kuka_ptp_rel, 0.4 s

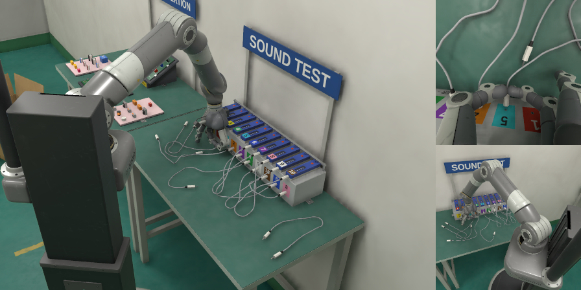R joints 35 64 9 83 -32 43 -64, 585 -312 832, -6 -6 -100, 77 64 -9, 0, tips 0 -14 157, 30 100 174, 0 8 159, -30 100 174. Torso joints 888. Base. Camera -973 -443 1912, 82 7 -57, 9 -100 1

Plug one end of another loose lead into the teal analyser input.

PTP_REL {A1 0.09, A2 -0.09, A3 0.11, A4 -0.12, A5 -0.17, A6 0.07, A7 -0.54}
